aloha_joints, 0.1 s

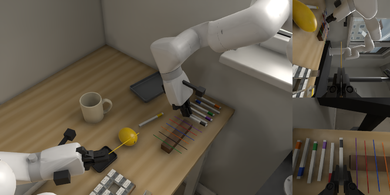R joints 20 31 -10 97 4 82 175, 510 -243 829, -48 -10 -87, -21 98 1, 9. L joints -4 44 -1 95 63 112 -54, 501 136 915, -49 -87 0, 0 0 100, 1. Camera 146 289 1511, 53 -48 -70, -66 -75 2
[-0.072, 0.765, -0.012, 1.653, 1.102, 1.955, -0.947, 0.01, 0.341, 0.549, -0.180, 1.691, 0.078, 1.426, 3.060, 0.10]

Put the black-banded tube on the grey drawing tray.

[-0.072, 0.764, -0.012, 1.653, 1.102, 1.955, -0.947, 0.00, 0.365, 0.479, -0.170, 1.691, 0.016, 1.467, 2.981, 0.00]
